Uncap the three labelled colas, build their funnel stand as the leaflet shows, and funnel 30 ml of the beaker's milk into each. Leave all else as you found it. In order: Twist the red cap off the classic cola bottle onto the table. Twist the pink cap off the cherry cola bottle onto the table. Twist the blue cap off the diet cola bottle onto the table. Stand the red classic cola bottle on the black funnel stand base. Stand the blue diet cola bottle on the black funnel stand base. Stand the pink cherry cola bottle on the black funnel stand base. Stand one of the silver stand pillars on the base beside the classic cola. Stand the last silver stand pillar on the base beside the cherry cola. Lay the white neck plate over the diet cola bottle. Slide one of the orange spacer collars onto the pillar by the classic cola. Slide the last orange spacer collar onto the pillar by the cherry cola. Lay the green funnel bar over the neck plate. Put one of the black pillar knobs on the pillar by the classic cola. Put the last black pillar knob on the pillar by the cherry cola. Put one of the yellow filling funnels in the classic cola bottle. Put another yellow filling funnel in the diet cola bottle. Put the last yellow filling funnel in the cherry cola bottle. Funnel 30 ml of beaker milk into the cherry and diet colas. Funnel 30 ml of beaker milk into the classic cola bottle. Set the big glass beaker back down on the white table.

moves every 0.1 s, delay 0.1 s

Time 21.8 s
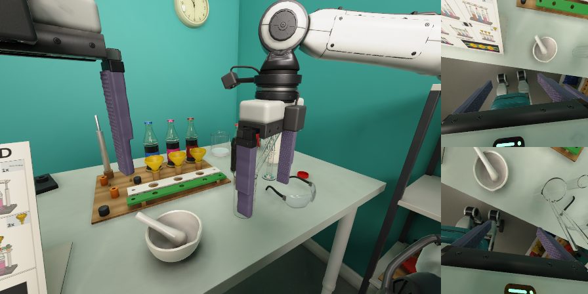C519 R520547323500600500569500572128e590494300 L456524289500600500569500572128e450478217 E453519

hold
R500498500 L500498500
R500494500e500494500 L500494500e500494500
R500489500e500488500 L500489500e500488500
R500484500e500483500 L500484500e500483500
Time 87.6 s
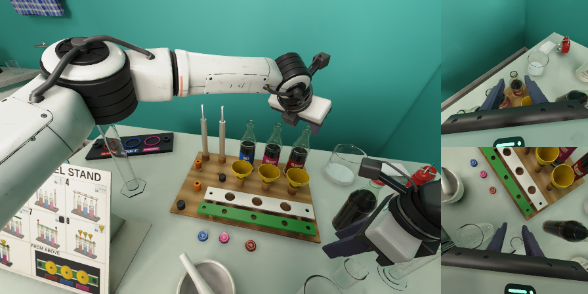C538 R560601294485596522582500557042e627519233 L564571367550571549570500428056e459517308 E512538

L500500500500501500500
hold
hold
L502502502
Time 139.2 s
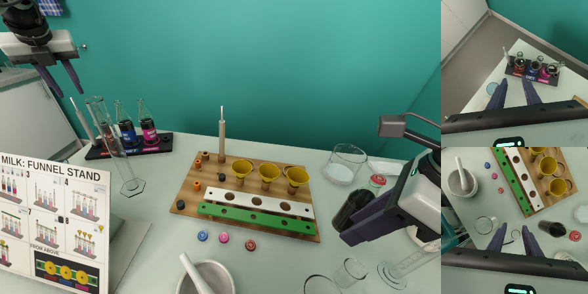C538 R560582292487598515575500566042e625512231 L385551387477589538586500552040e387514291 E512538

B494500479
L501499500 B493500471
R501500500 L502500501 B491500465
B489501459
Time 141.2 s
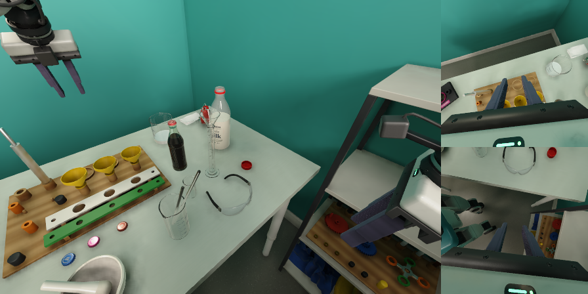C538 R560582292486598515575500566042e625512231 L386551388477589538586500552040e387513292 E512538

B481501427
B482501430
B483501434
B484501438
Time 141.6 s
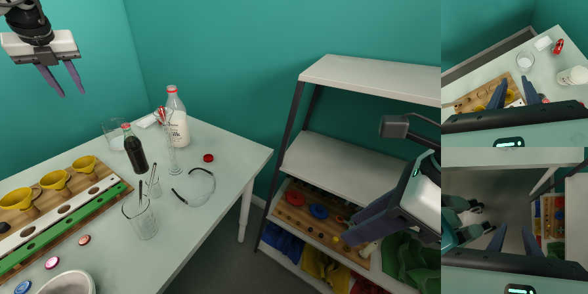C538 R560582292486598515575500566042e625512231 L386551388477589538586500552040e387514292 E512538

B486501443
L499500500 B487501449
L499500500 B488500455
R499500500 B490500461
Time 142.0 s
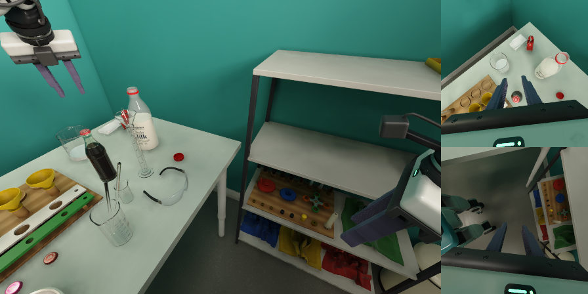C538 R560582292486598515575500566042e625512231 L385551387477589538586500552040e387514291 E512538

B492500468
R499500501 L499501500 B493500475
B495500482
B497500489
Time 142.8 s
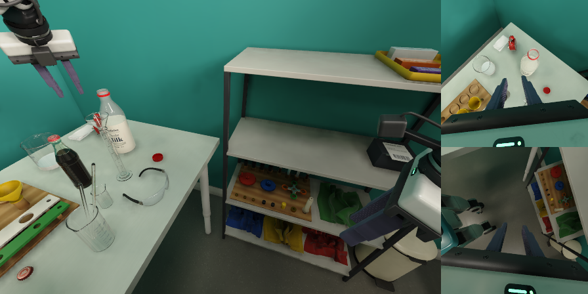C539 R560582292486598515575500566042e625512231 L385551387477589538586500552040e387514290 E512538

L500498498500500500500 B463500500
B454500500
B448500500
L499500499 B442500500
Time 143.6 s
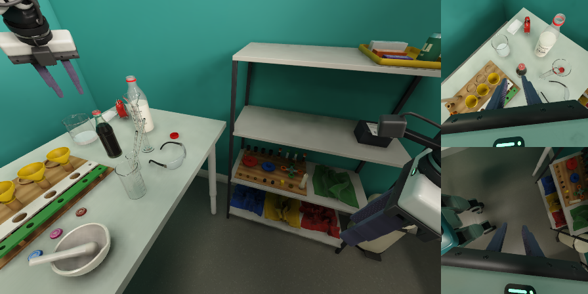C538 R560582292487598515575500566042e625512232 L385551387477589538586500552040e387514291 E512538

B439500501
B443500500
B450500500
B458500500
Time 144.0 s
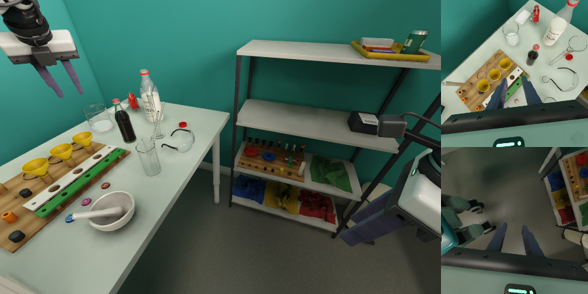C538 R560582293487598515575500566042e625512232 L385550387477589538586500552040e387514292 E512538

B467500500
B477500500
B488500500
B496500503
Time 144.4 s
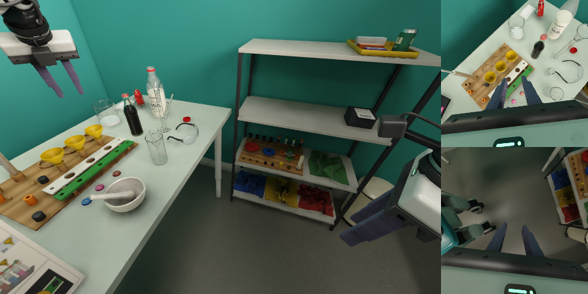C538 R560582293487598516575500566042e625512232 L385550387477589539586500552040e387514292 E512538

B500500511
B500500523
L498500499 B500500536
R498500500 B499500548
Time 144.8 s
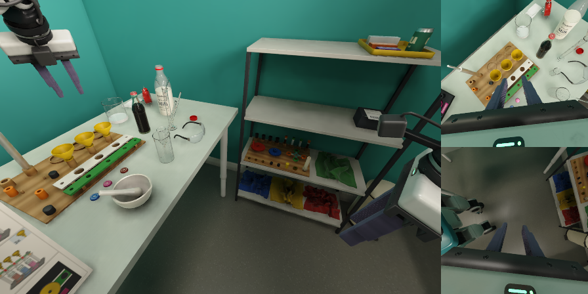C538 R560582292486598515575500566042e625512232 L385551387476589538586501552040e387514291 E512538

B498500558
L499500499 B498500565
B499500570
B499500573
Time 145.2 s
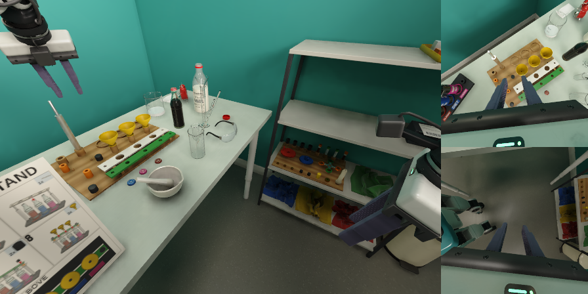C538 R560582293487598515575500566042e625512232 L384551387477589538586500552040e387514291 E512538

B499500574
L500500500 B498500572
L500500500500499500500 B498500568
B499500562
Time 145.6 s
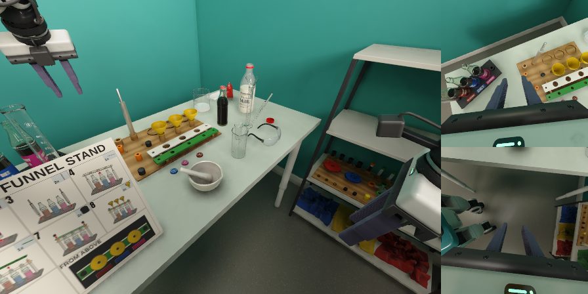C538 R560582293487598515575500566042e625512232 L384551387477589538585500552040e387514291 E512538

B500500554
B500500544
L501500500 B499500532
B499500519
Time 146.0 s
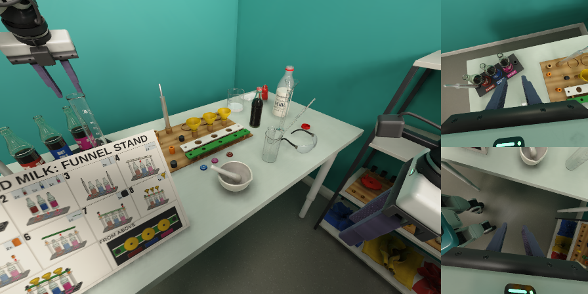C538 R560582293487598515575500566042e625512232 L384551387477589538585500552040e387514291 E512538

R501500499 L502499500 B501500507
L503500502 B510500501
B524500499
L500502503 B538500500
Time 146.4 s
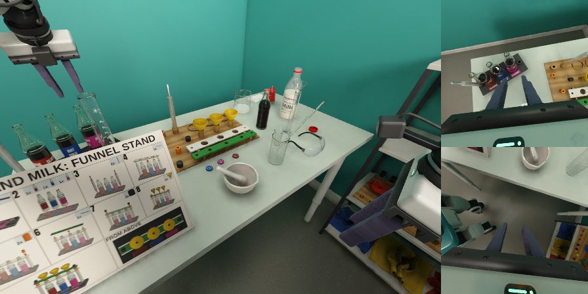C538 R560582293487598516575500566042e625512233 L385550387477589539585500552040e387514292 E512538

R501501503 L499503503499501500500 B549500500
B555500500
L500500500 B555500500
B551500500
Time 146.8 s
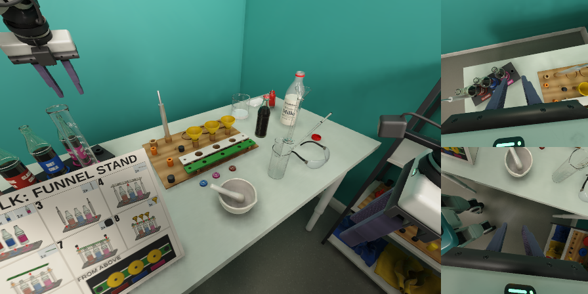C538 R560582292487598515575500566042e625512231 L385551387477590538586500551040e387514291 E512538

B543500500
L500499499 B531500500
B515500500
hold
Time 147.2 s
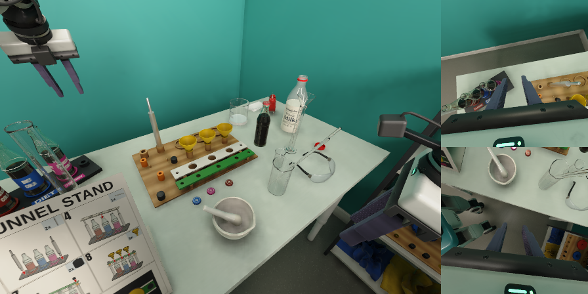C539 R560582292486598515575501566042e625512231 L385551387477590538586501551040e387513290 E512538

hold
hold
hold
hold
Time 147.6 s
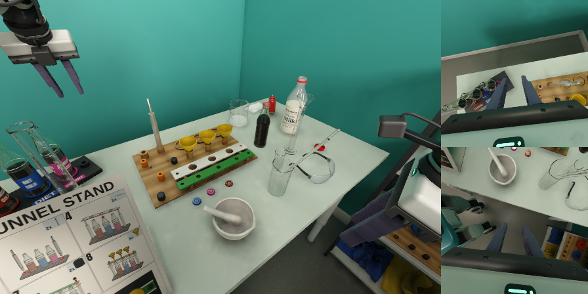C538 R560582292487598515575500566042e625512232 L385551387477590538586500551040e387514291 E512538

hold
hold
E510499
E535496
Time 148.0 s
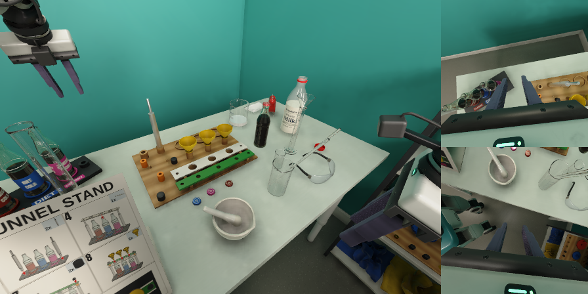C538 R561582292487598515576500565042e625512230 L386551388477590538586500551040e388514292 E513538

E564492
E583490
E580490
E557493
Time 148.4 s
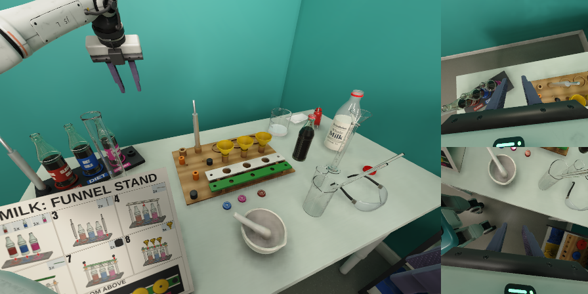C536 R577582269492598519592500540042e620513192 L439551413490590543597500523040e412514321 E530536

hold
hold
hold
hold
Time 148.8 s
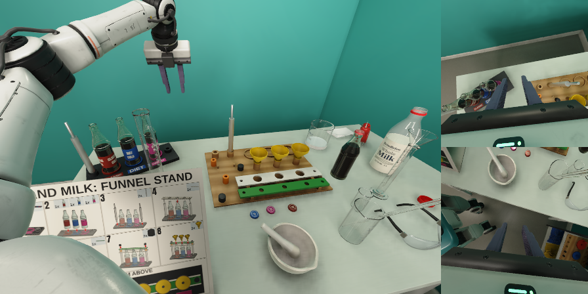C535 R581583261494598519595500530042e615513179 L459552418494590544599500512040e423515330 E536535

hold
hold
L506503499500501500512
L514507497499501500500
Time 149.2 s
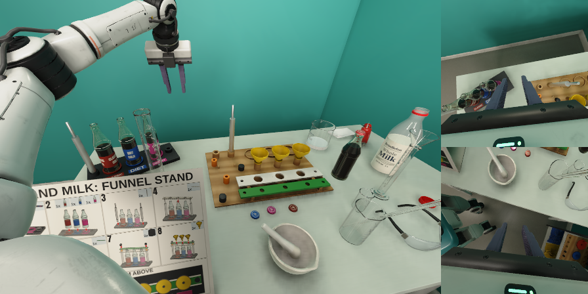C535 R581583261494598519596500530042e615513179 L460552418495590544599500512040e423515330 E536535

L527513493498502500500
L538518489497503500500
L544520487497503499500
L547521486496502499500
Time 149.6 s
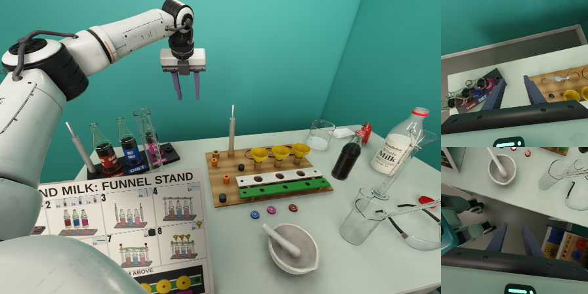C535 R581583261494598519596500530042e615513179 L475559414496591541600500508052e429516332 E536535

L548521487
L549521489498500500500
L549521491498500499500
L548522496499499499500
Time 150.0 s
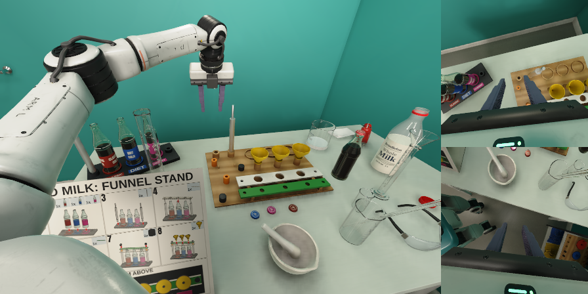C535 R581583261494598519596500530042e615513179 L497569408497593537600500508052e443518334 E536535

L542522506502498500500
L535520514505498500500
L521515514504498500500
L507510511503499500500
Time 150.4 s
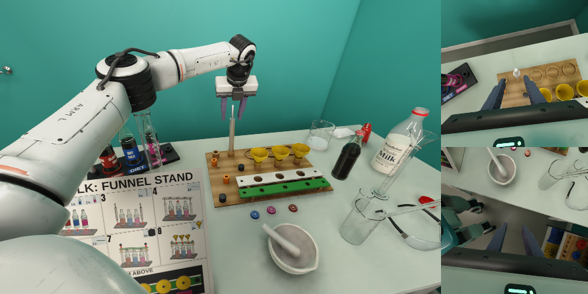C535 R581583261494598519596500530042e615513179 L512577412495591541599500511052e460522334 E536535

L500504506
L500501502
hold
hold
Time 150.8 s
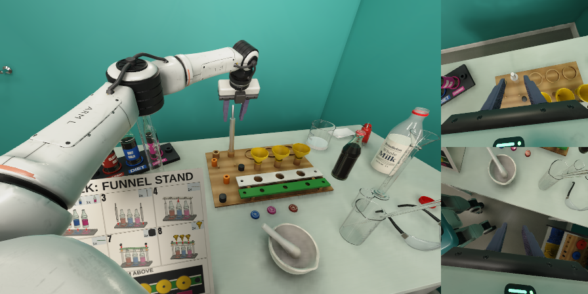C535 R581583261494598519596500530042e615513179 L512579414495591542599500511052e461523334 E536535

hold
hold
L500503501
L500508503
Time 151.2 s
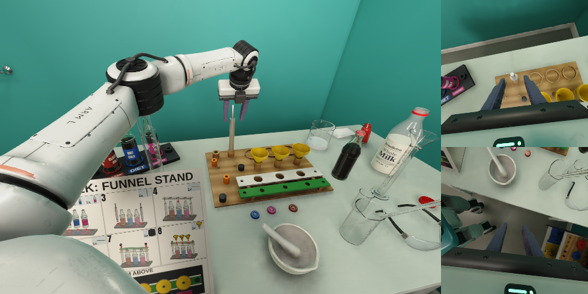C535 R581583261494598519596500530042e615513179 L512579414496591542599500511052e461523334 E536535

L499515506
L499519509
L499520509
L499517508
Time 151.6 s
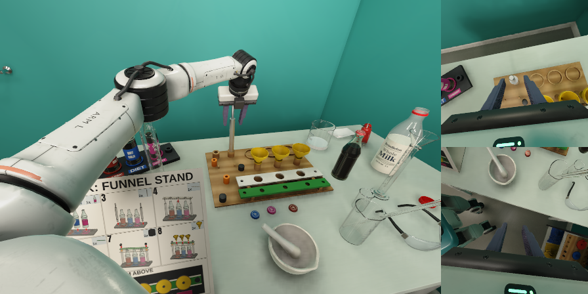C535 R581583261494598519596500530042e615513179 L512587417495591542599500511052e463528334 E536535

L500511505500500500500
L500506503
hold
hold
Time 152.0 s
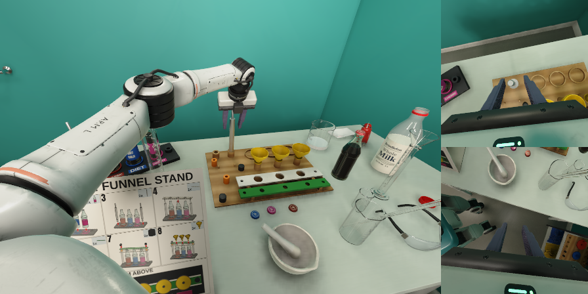C535 R581583261494598519596500530042e615513179 L512590419495591542599500511052e465530334 E536535

L500499500500500500460
hold
L500500500
hold
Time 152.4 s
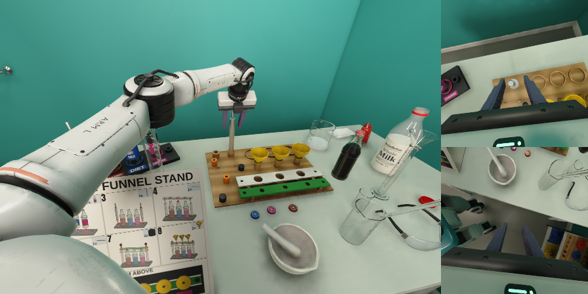C535 R581583261494598519596500530042e615513179 L512590419495591542599500511041e465530334 E536535

hold
hold
hold
hold
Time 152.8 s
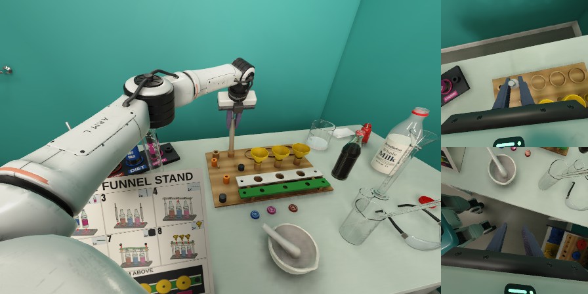C535 R581583261494598519596500530042e615513179 L512590419495591542599500511021e465530334 E536535

L500495500
L500489500
L501479500
L498473500
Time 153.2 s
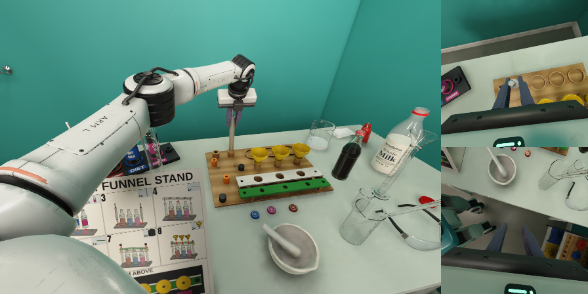C535 R581583261494598519596500530042e615513179 L512586419495591542599500511021e466528333 E536535

L486474501
L471481502
L455487505
L444490506
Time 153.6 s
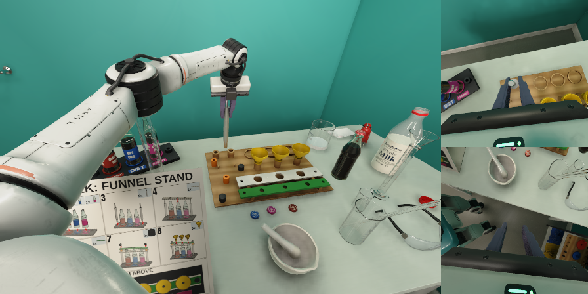C535 R581583261494598519596500530042e615513179 L500577420495591542599500511021e454523335 E536535

L440493505
L440496504
L441499505e457499494
L441502505
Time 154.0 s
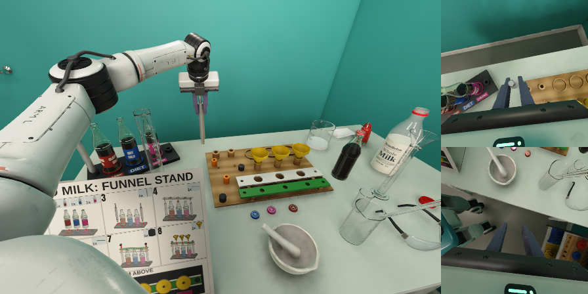C535 R581583261494598519596500530042e615513179 L473575423496591542599500511021e433522334 E536535

L441504505
L441506505
L444507504
L451508504500499501500
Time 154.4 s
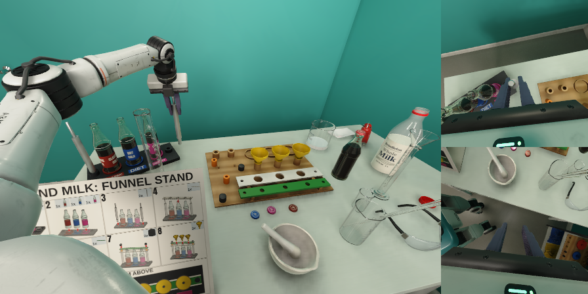C535 R581583261494598519596500530042e615513179 L448578425496591542599500511021e417526330 E536535

L468507503
L485505501
L496502500
hold
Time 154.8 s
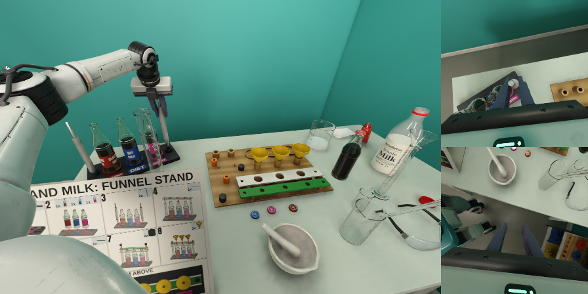C535 R581583261494598519596500530042e615513179 L438580426495591542599500512021e414527329 E536535

hold
hold
hold
L501501500
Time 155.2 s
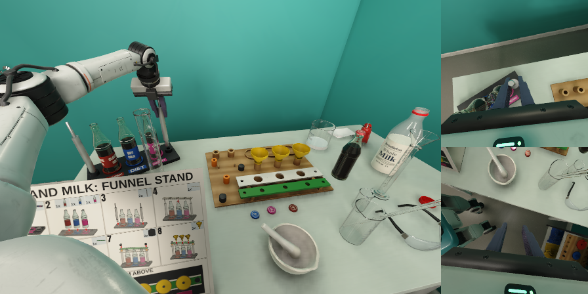C535 R581583261494598519596500530042e615513179 L439580426495591542599501512021e414527329 E536535

L501504500
L501506500
L501507500
L500508500
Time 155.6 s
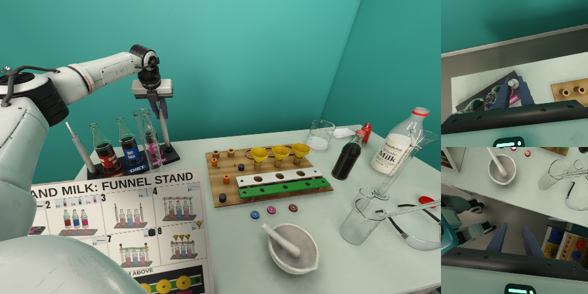C535 R581583261494598519596500530042e615513179 L439583427495591542599501512021e414528329 E536535

L500508499
L500505499
L500503500
hold
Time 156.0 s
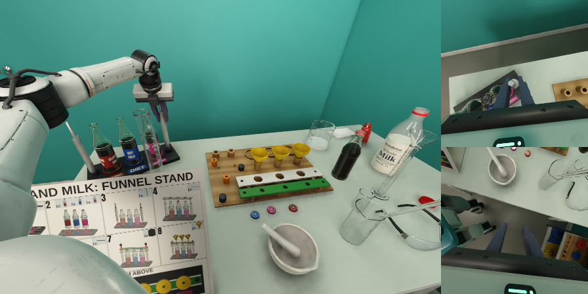C535 R581583261494598519596500530042e615513179 L439586426495591542599501512021e413529329 E536535

hold
hold
hold
L500503500
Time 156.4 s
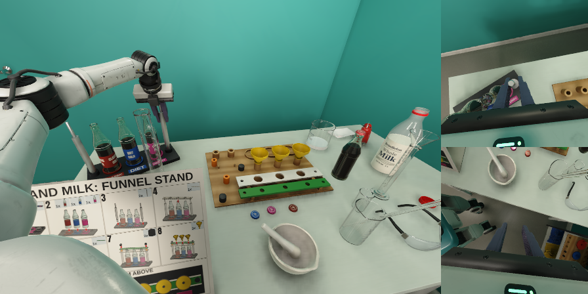C535 R581583261494598519596500530042e615513179 L439586426495591542599501512021e413529329 E536535

L500507500
L500510500
L500511499
L500508500
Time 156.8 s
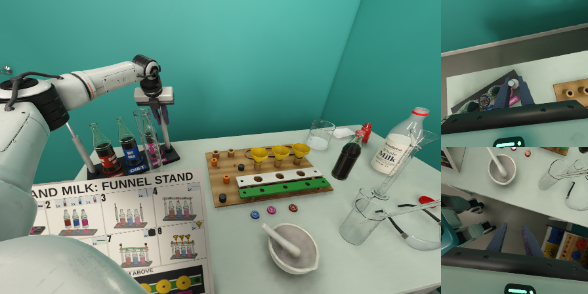C535 R581583261494598519596500530042e615513179 L439590426495591542599501512021e413530329 E536535

L500504500500501500519
L501502500
hold
hold
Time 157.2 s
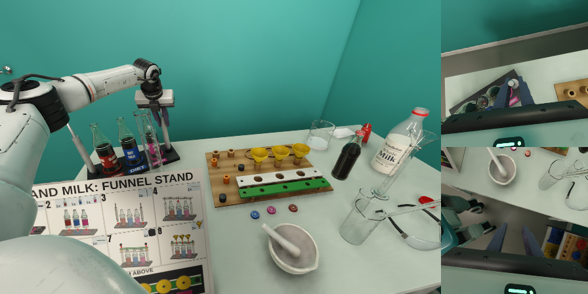C535 R581583261494598519596500530042e615513179 L439591427495591542599501511040e413531329 E536535

hold
hold
hold
hold
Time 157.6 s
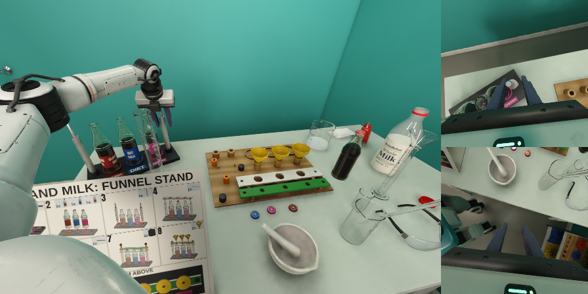C535 R581583261494598519596500530042e615513179 L439591427495591542599501511040e413531329 E536535

hold
hold
hold
L500496498
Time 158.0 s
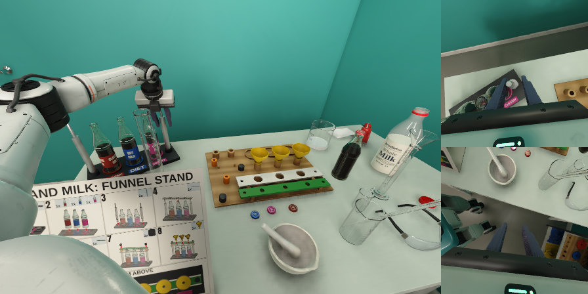C535 R581583261494598519596500530042e615513179 L439591427495591542599501511040e413531329 E536535

L500490495
L501483492
L501477489
L503477484498499499500
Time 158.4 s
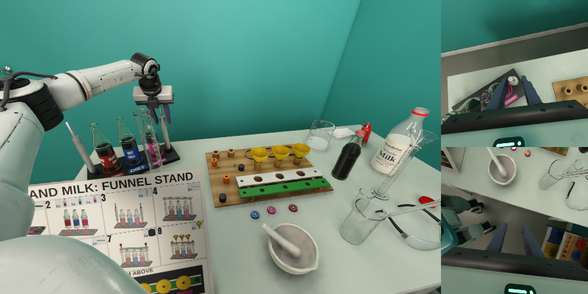C535 R581583261494598519596500530042e615513179 L439584423495591542599501511040e410529328 E536535

L507482477494498499518
L516491465487497498500
L525498453481495497500e509490503
L531502447478493496500
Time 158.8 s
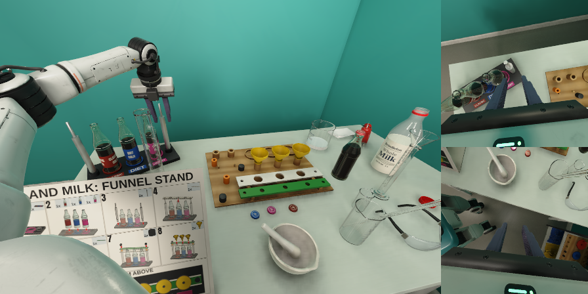C535 R581583261494598519596500530042e615513179 L446580408496597525599500516040e410526327 E536535

L534501446478492495500
L537501447478492495500
L540500449478491494500
L544499452479490493500
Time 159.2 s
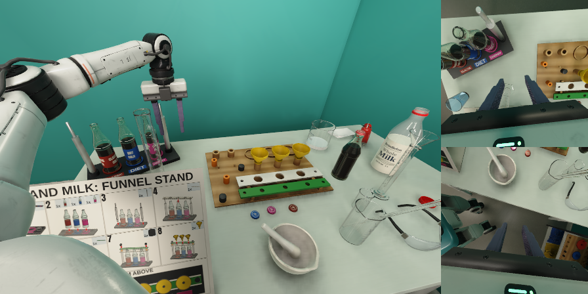C535 R581583261494598519596500530042e615513179 L461580385502600493596500528058e416525330 E536535

L546498454480489493500e515498506
L549497459483487492500
L553497464485484492500
L556498470487482493500
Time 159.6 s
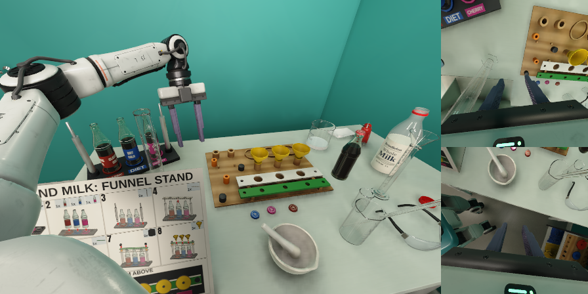C535 R581583261494598519596500530042e615513179 L482578367516594470588500547058e421525332 E536535

L558500477490480493500
L560503485493479494500
L558505493496477495500
L555508500498476497500e515499504
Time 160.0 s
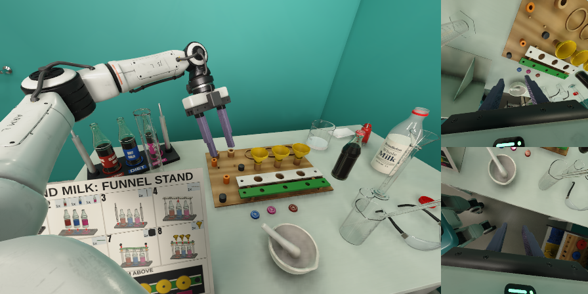C535 R581583261494598519596500530042e615513179 L508579359533589468569500572058e427527334 E536535

L551512506500476499500
L547515511502476502500
L543518515502476503500
L539521518502476504500
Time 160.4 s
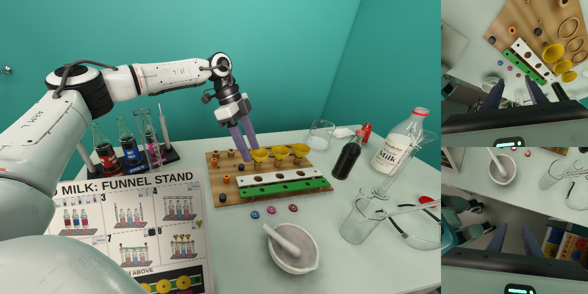C535 R581583261494598519596500530042e615513179 L528585363540590482539501592058e437526336 E536535

L536523520503476506500
L533526522503477507500
L531529522502478507500
L528532522501479507500
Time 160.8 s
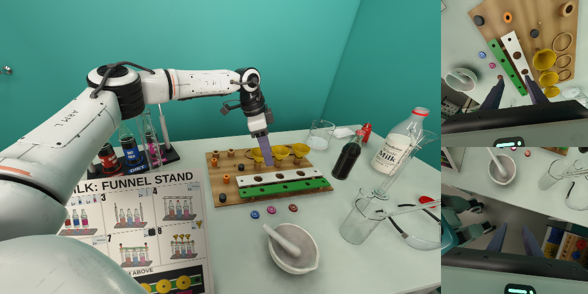C535 R581583261494598519596500530042e615513179 L543596371534594497505501600058e455527336 E536535

L524532520501481507500
L516526515501486505500
L508518509501493503500
L503509505501497501500
